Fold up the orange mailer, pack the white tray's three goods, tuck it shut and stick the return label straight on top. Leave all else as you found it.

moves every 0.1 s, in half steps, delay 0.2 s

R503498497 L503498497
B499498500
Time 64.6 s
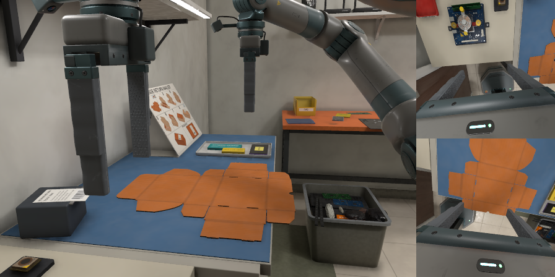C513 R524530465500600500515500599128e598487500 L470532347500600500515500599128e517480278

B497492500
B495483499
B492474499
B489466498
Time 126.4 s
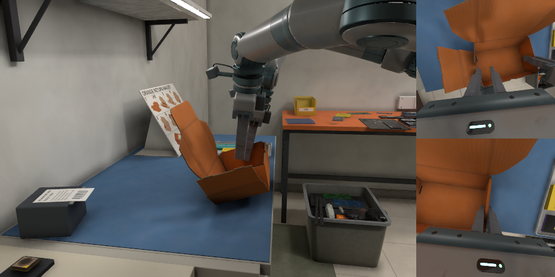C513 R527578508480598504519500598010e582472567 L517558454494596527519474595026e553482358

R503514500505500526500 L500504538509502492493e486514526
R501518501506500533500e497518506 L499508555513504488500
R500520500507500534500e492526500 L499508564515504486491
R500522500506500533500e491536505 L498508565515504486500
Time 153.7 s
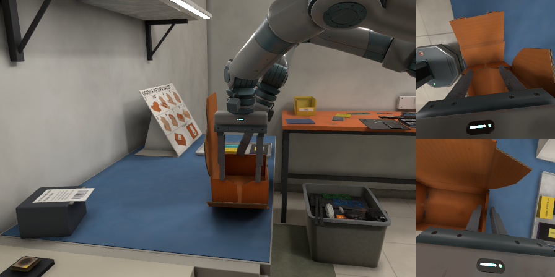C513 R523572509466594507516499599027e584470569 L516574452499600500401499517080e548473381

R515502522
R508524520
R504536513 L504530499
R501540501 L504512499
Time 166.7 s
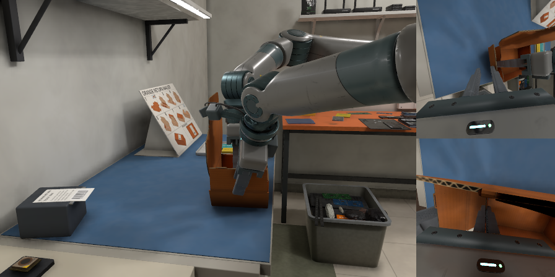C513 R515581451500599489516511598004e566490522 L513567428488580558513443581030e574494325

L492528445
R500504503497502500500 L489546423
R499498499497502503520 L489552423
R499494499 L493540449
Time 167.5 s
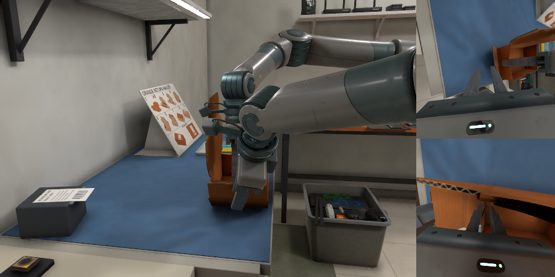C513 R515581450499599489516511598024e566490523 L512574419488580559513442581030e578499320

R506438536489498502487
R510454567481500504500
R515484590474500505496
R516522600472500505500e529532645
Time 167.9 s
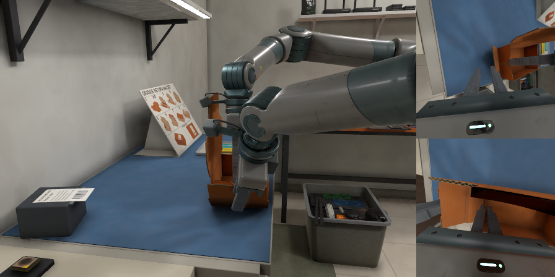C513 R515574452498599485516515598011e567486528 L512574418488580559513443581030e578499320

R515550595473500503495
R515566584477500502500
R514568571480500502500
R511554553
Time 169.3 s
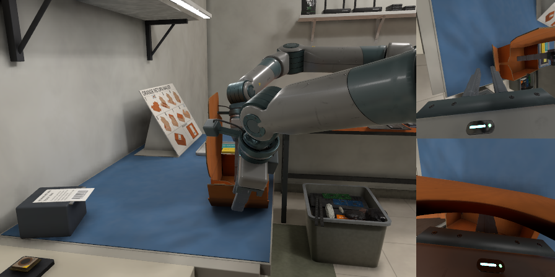C513 R518586477494592462515538591000e576498564 L512574418488580559513443581030e578498320

hold
hold
R503514503
R501530504501500499500 L504494504
R503542503 L508478526
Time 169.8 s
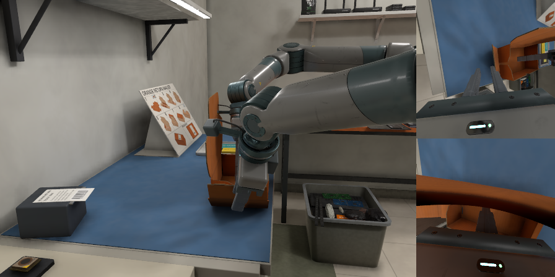C513 R519585477494592462515538591000e576498565 L512574419488580559513443581030e578498320

R503540500 L511460553e476474525
R503528500 L514450577e465464538
L518450587
L517462586
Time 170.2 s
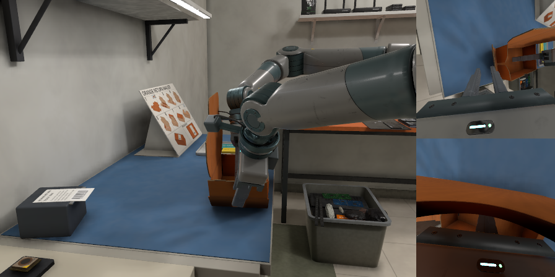C513 R519591477495593463515538591000e575501564 L512571422488580559513443581030e577497321

L514474580
R503514500 L513484575497500500500
L513490575497500500509
L513508575496500501500e457480559
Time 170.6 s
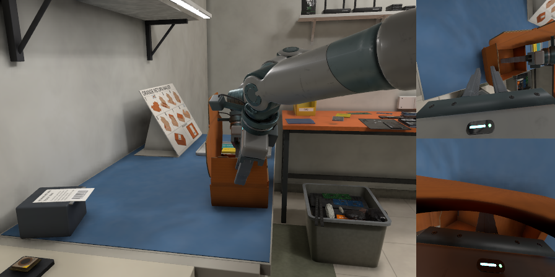C513 R519591477495593463515538591000e575502564 L515565435488580558513443581030e571491328

L513528575496500501518e454484568
L512544568489500502500e451486576
L512552563483500502512e449484586
L510560546473500503500
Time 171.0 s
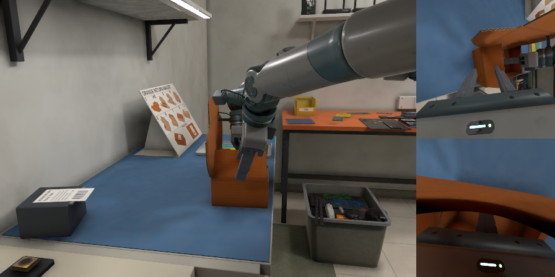C513 R519591477495593463515538591000e575502563 L517565447487582556513445582057e564488337

L506566530466500504500
L504566513460500507500
L501562501457500507485
L499552490457500507500
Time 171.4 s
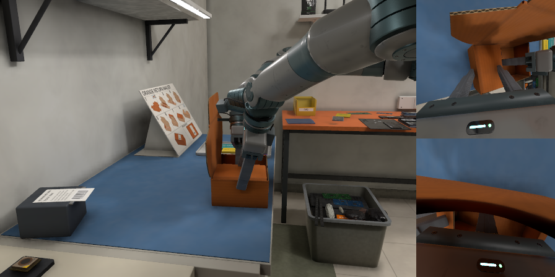C513 R519591477495593463515538591000e575502563 L518575456486588546513456589069e556485351

L496542484457500507471
L498532486460500507500
L499522490464500506490
L498512483467500506490
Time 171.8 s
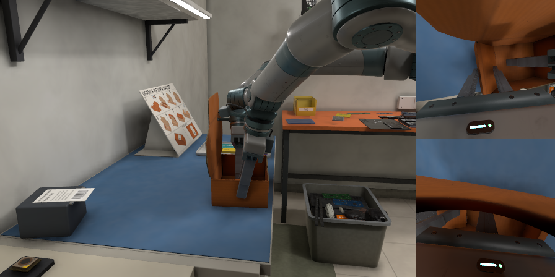C513 R519591477494593463515537592000e575502563 L518583453482596522514480597039e551480366

L498504483472500505490e489506543
L499496484481500504490
L499492487489500502490
L499488490493500501490
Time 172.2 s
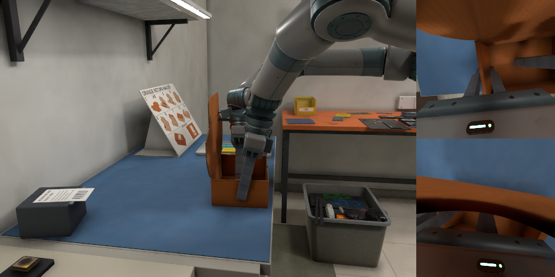C513 R519591477494593462515538591000e575502563 L517586452479598503515500599026e548478378

L500486492493500501490
L502488496494500500490
L500490497496500501491
L501492501497500500493
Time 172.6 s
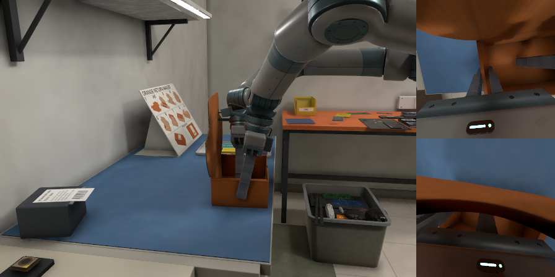C513 R519591477495593462515538591000e575502564 L517585451479598500515503599018e548479378

L503492503497500500494
L503492503497500500495
L503494503496500501495
L501496501496500501495
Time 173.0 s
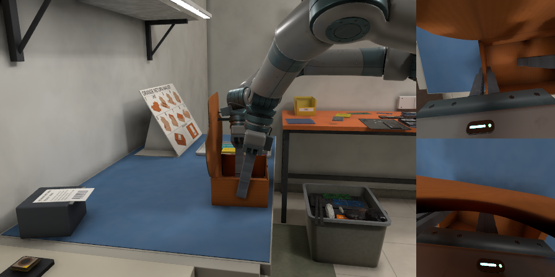C513 R519591477495593463515538591000e575501564 L517584450479598500515503599009e548478377

hold
hold
hold
L501496501496500501506
L501500501494500503500
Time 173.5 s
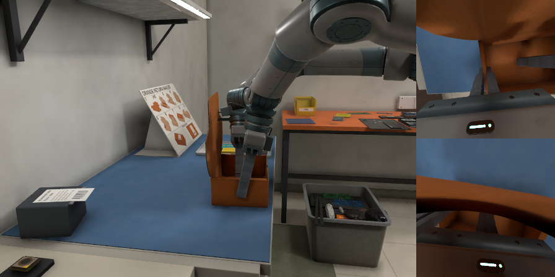C513 R519591477495593463515538591000e575501563 L517584450479598500515503599009e548478376

L501506501500500511500
L501512501505500523500
L504520502507500531500
R503512500 L506524500507502534506e495536491
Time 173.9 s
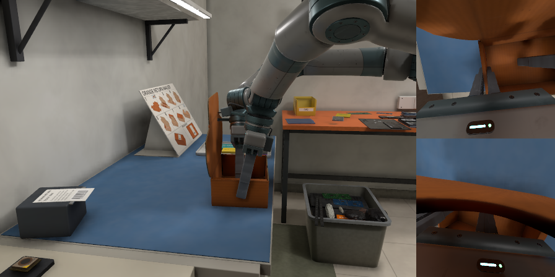C513 R519591477495593463515538591000e575502563 L517585450478598500515504599010e548478377

R503498503 L507526502503500527506e492546491
R503478503 L507520502502500520500e493544493
R500444494500500500500e501466499 Le494532497
R496412481499500501500e500452494
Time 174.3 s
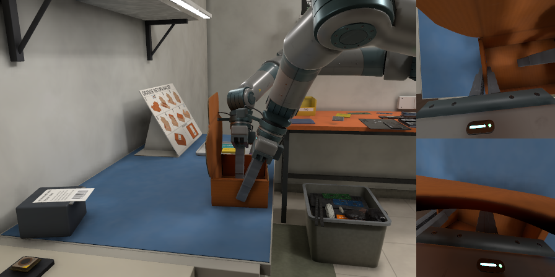C513 R519591477494593463515538591000e575502563 L517587450461592505515502599010e548482374

R491396461496500501500e494448479
R487404441496498501500e489460464 L506506500499500501506
R482422424494498500500e478470441 L506506500
R476440407493500501500e473486430
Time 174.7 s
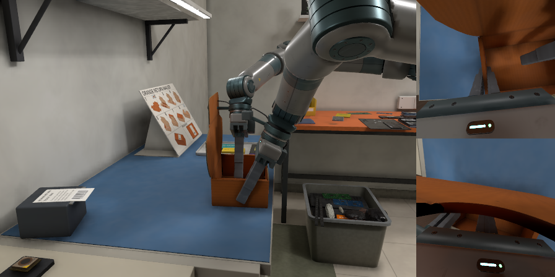C513 R518580475494592462515539591000e575495563 L517588450457590505515501599009e548485373

R477470399e469500417
R478496400496500501500e469516414
R486512426
R493520460
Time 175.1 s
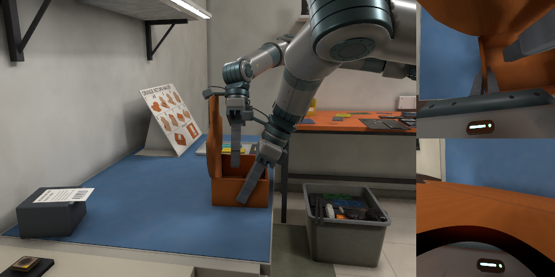C513 R514569461494591459514541590000e572491553 L517588450456590505515501599009e548485373

R498524486
R502528496
R502528496
R502530496
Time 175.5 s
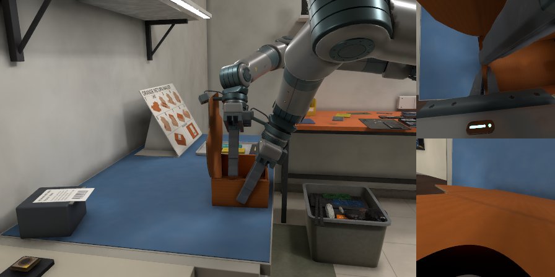C513 R512572452494591458514542590000e569493544 L517588450456590505515501599009e548485373

R502532496
hold
hold
hold
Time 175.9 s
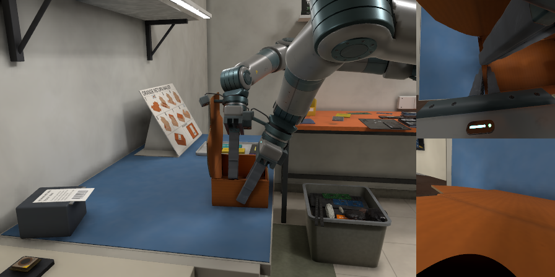C513 R512573451494590458514543589000e569495544 L517588450456590506515501599010e548485372

R502532496 L506500500497500500517
R502536496
L504498502
L503490500
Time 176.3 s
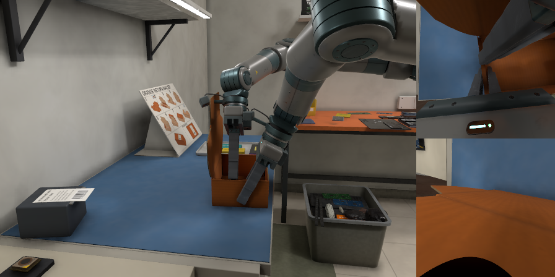C513 R512574451494590457514544589000e569495544 L517588450456590506515501599026e548485372

L517460498
R503532503 L536424494501500499500
R504512507 L543400487502494496500
R505488514506502497500 L539400480504486493500
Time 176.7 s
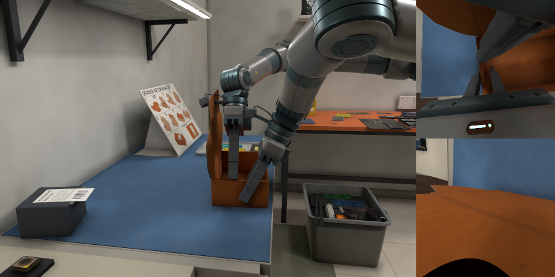C513 R512574450493590456514545588000e569496544 L519585450456590505515502599026e548484373

R511464536506510497500 L521420472508474488500
R519444559506520495510 L508442468512466483500e524464458
R531444592507530493508 L498456466513462482500
R538462615507538490500e541436582 L494462464513460482500
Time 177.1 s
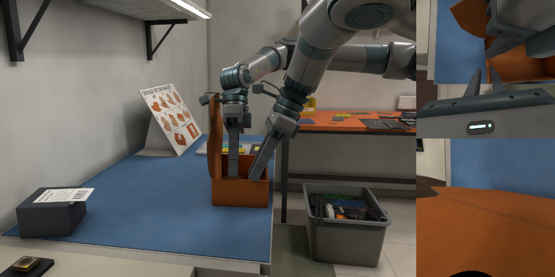C513 R512572454494591458517542589002e569494545 L524570446460591504506498600026e552474367

R541478629509544489500e546446588 L491466464515458481500
R542486633508546488506e551450587 L489468464515458481500
R543488635508546488500 L489468464515458481500
R543488635508546488503 L489468464513458482500
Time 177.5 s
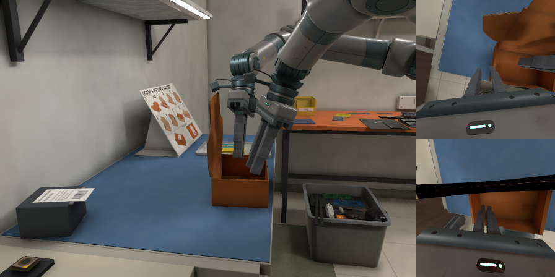C513 R518565472489593464538537585007e575483559 L523564440469595503482491598026e556471360

R543486635509546486500 L489468464513458482500
R543488635509546486503e560470573 L489468464513458482500
R543488635509546486500e561470569 L486468467515460481500
R542488633508546488504e563472565 L483466470515460481500
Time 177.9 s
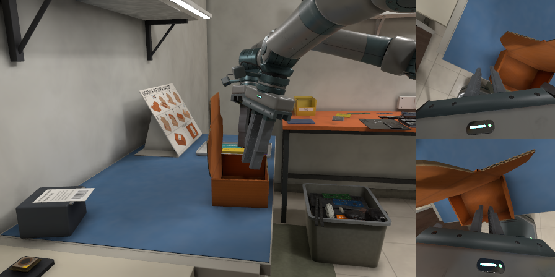C513 R524563494487595471562530573019e585476574 L520559434478597505458486590026e559471353

R543492632510546488500 L481468474513460482500
R545500633510546488503 L477468478513458482503
R543506632510546488500 L472468482513458482500
R542514633508546488504e558498553 L469468485515458481500
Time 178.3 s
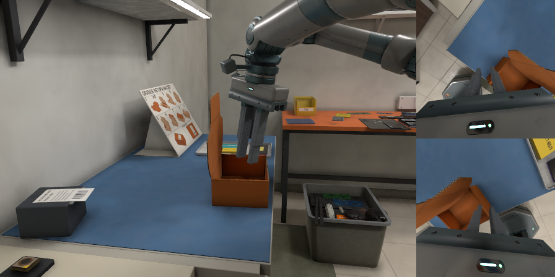C513 R531562516487597479581522555026e596470586 L517553429487599509437485576026e562471348

R541522632508546488500e553518554 L467468485515458481500
R541530632508546488503e550534554 L467466485513458482500
R539532630509546486500e549542553 L467466485513460482500
R539534630510546488503e552548553 L468466486513460482500
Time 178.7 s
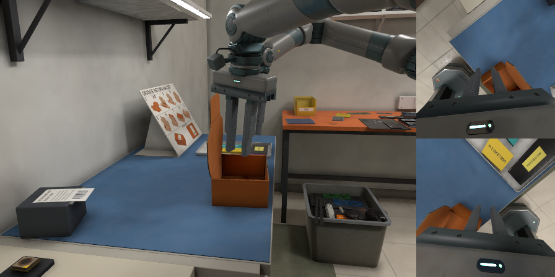C513 R537564538490599487594514532033e607470596 L512548427495599515419487557029e563472346

R541534629510546488500e549546547 L467466485513460482500
R541536629509546489503e545540540 L465466486513458482500
R539538625509544489500e541542535 L465466486513458482500
R537542616509542489500e538548533 L468468486515460484500
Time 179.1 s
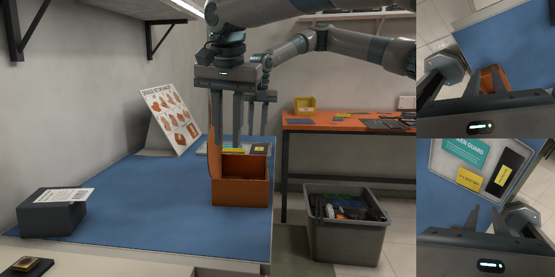C513 R543570560494600494600506507039e616477605 L506543424501597523407493536029e563473346

R531552595507534490500 L476478489510472488500
R523556569504524493500
R514548542504514496500 L497494497
R510534523503508497500
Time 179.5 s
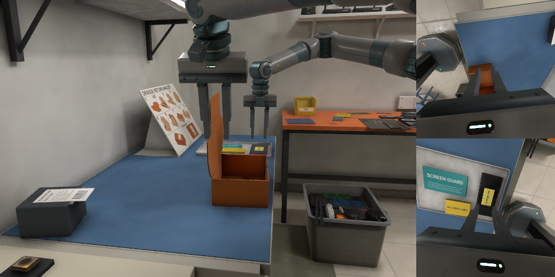C513 R548578578499600498599501484038e624484611 L501538422505595530401500516029e563473346

hold
R503506503
hold
hold
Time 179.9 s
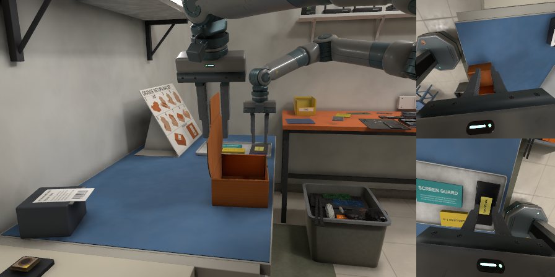C513 R550583582501600500598499479038e624488612 L501538422505595530401500515029e562473346

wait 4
R502498496 L503500497
hold
hold
hold
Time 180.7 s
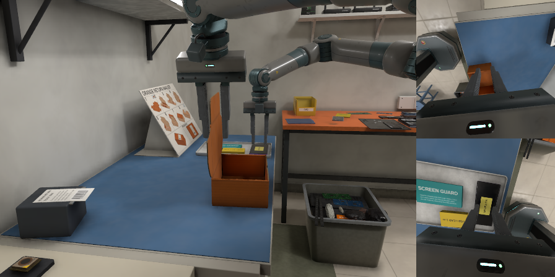C513 R550584582501600500598499479038e624488612 L501538422505595530401500515029e562473346

hold
R516500496500502500500e497494500
R524506494499502499500 L501498499
R524514494
R517524495
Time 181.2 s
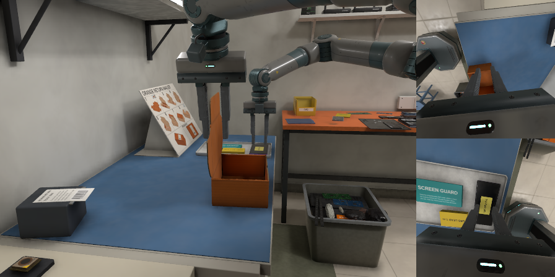C513 R550584582501600500598499479038e624488612 L501538422505595530401500515029e563473346

R507526496
R501526499
hold
hold
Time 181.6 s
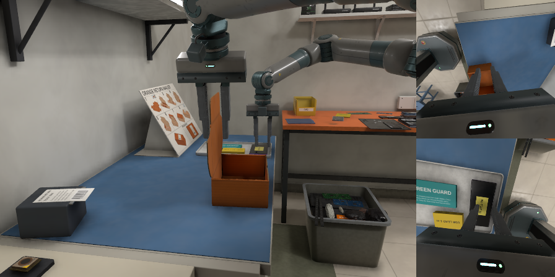C513 R553587581501600499598498479038e625488613 L501538422505595530401500515029e562472345

R503502500500500500503
R501502499500500500507
R499502501
R496502501500500500505
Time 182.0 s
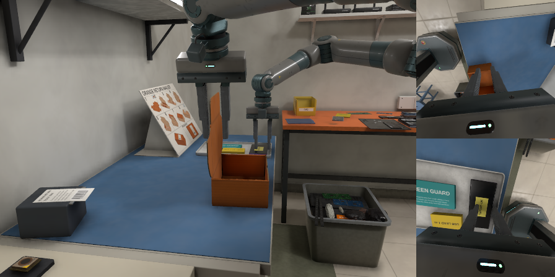C513 R553589581501600499598499479041e625489613 L501538422505595530401500515029e562472345

hold
R497500500
R500488500
R497476500
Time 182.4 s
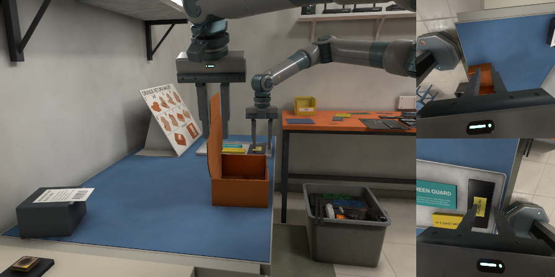C513 R552589581501600499598499479050e624489613 L501538422505595530401500515029e562472345

R483468502501500501500
R470468506501500504533
R472476505
hold
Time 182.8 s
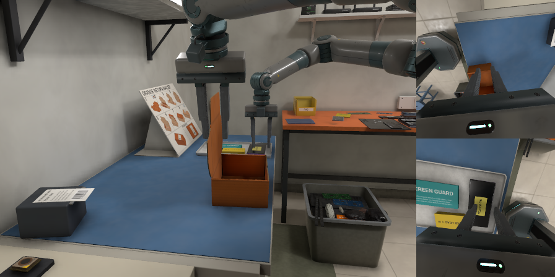C513 R551587582501600499598499479050e624489613 L501538422505595530401500515029e562473345

R496492501
hold
hold
hold
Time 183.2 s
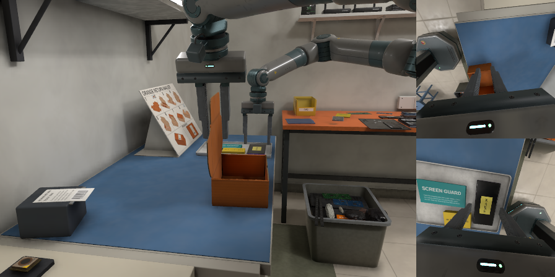C513 R547584582500600500598500479083e623488612 L501538422505595530401500515029e562472345

R501498499
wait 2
R501514501
R500528503501498499500
R500534503
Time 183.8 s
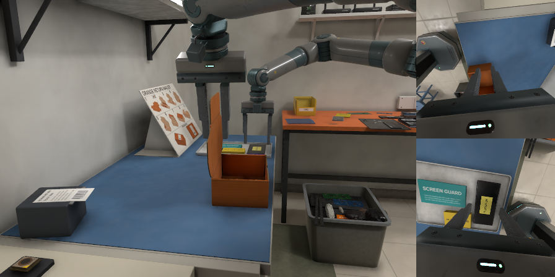C513 R547584582499600500598500479083e623488612 L501538422505595530401500515029e562472345

R501530501
R503522500
R503516500
hold
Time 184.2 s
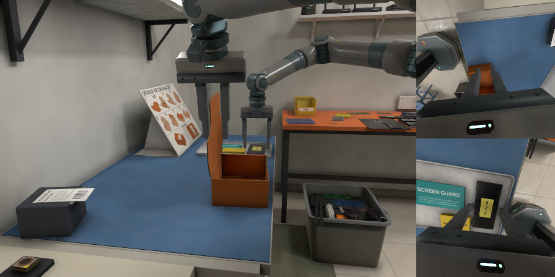C513 R547589583500600500598500479083e621490611 L501538422505595530401500515029e562472345

R501502499
hold
R501498499500500500494
R501498499
